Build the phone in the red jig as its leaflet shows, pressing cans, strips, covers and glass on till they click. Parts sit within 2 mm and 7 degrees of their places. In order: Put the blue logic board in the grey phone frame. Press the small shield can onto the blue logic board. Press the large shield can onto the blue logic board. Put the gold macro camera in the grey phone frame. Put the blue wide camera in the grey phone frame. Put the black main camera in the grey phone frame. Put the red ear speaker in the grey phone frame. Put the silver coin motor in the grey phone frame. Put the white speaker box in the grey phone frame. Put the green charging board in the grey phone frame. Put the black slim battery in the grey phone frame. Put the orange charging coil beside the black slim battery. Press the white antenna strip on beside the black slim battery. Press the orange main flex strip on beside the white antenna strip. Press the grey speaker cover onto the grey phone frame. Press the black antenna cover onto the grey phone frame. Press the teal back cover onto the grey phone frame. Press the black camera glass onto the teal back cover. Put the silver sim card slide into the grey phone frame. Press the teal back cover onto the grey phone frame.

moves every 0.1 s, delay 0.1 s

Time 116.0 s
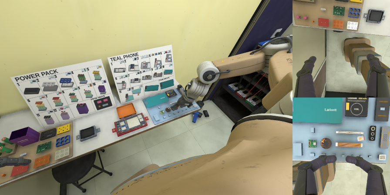C549 R552640347490597524593500538021t500481630i500518631e604541321 L395593254500600500586500551126t500575646i500426647e377501207 E470550

R553503517505500502500
R546503516504499501500
R534505511503500501500
R520506506502500501500
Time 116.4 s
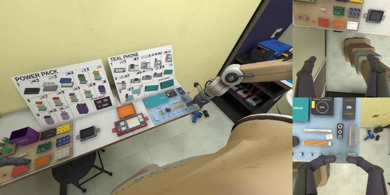C549 R575642355488595530592500538022t500480630i500519631e618540308 L395593254500600500586500551126t500575646i500426647e377501207 E470550

R509503502
R502499500501500500500
hold
hold
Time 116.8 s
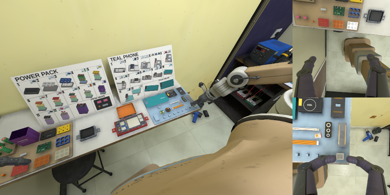C549 R580644357487594531592500538022t500480630i500519631e619540306 L395593254500600500586500551126t500575646i500426647e377501207 E470550

hold
hold
R498498498
R497498498
hold
